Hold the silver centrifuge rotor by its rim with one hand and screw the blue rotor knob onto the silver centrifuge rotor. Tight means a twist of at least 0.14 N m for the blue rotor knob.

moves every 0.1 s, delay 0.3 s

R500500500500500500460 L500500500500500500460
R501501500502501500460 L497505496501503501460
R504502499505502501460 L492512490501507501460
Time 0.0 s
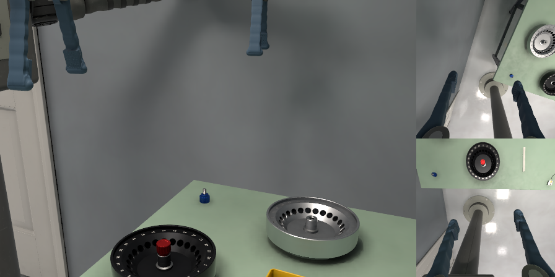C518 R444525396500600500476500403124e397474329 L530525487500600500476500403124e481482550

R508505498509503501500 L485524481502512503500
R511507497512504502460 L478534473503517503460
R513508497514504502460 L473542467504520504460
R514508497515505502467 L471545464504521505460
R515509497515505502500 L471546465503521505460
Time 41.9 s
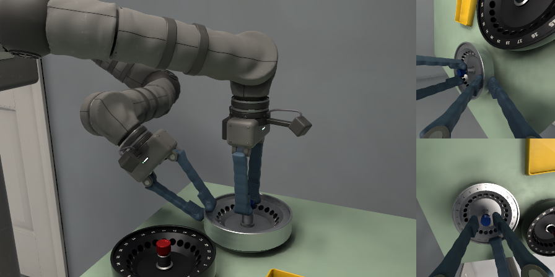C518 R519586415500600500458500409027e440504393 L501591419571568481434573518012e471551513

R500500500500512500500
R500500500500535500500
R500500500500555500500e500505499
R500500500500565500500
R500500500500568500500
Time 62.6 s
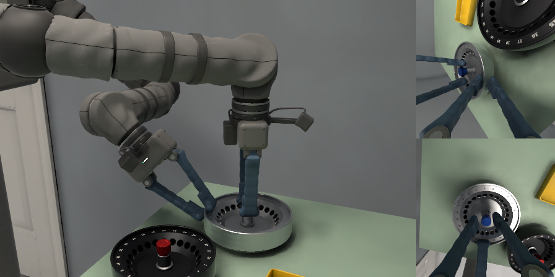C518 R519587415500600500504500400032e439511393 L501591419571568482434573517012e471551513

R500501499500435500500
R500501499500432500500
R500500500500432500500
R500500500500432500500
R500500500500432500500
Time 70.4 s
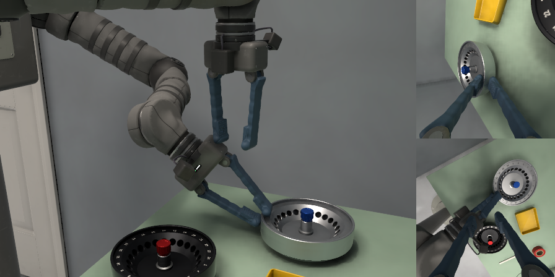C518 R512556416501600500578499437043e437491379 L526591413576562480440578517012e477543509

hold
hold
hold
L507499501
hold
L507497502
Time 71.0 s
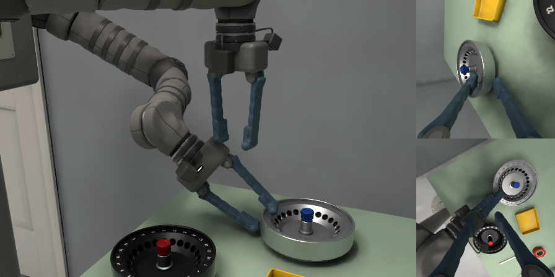C518 R513556416501600500578499437043e437491379 L527592413575563480440578517038e477543509

L503488502
L499476504
L491459505e511481503
L483443506e512478503
L478431505501500507500e513477501
R500501500500500500500 L499503502501500502500
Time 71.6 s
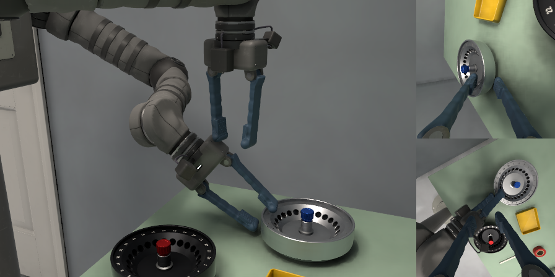C518 R512554416500600501578500437044e437490379 L526590414575563480439577517038e477542511

hold
hold
hold
L499502500
R500498501
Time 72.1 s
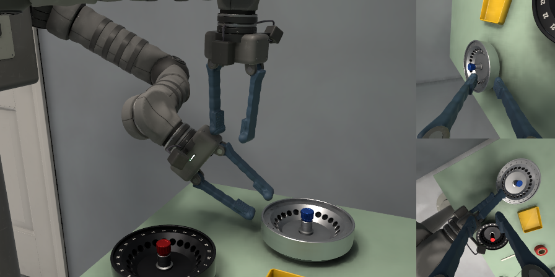C518 R511553417497600502578503437045e437489380 L525586415577560479442580517038e477542512

R499491498
R496482493
R488473481
R480469468 L499500500
R474471458 L494496505
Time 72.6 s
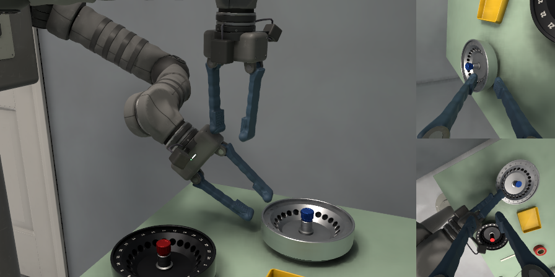C518 R511551416498600501578502437045e437487379 L524586415575563480440578517038e477542512

R470475453 L488491511
R469481451 L479484519
R470485451 L473479525e499501522
R475489459 L474480524
R481493470 L480485519
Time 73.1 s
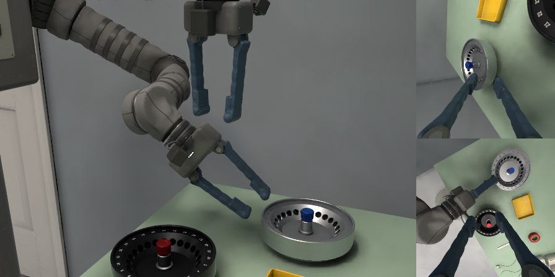C518 R502539401499600501578502437045e427480359 L522584417575563480439578517038e477542515

R489496483 L488491511
L494496505
R498499497
hold
hold
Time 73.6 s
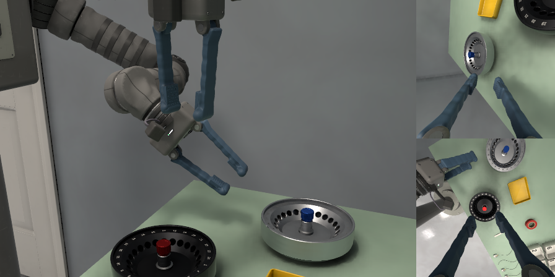C518 R493535387499600502578502437045e419478348 L513578425575563479439578517038e477543521

hold
hold
hold
hold
hold
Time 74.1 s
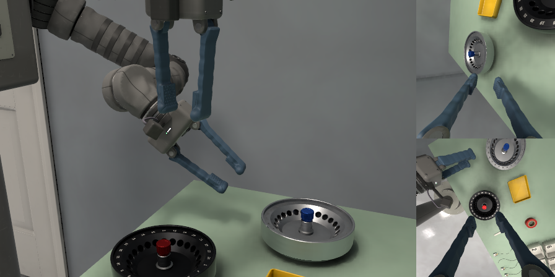C518 R492535387498600501578502437045e419478348 L513578426575563480439578517038e477543521

hold
hold
hold
hold
hold
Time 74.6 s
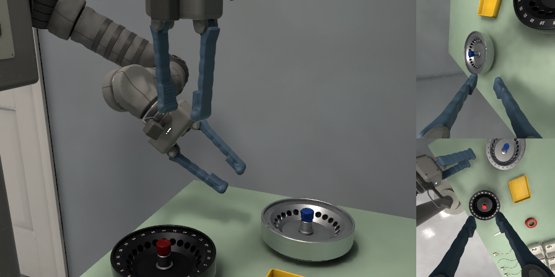C518 R492535387498600501578502437045e419478348 L513578426575563480439578517038e477543521

done
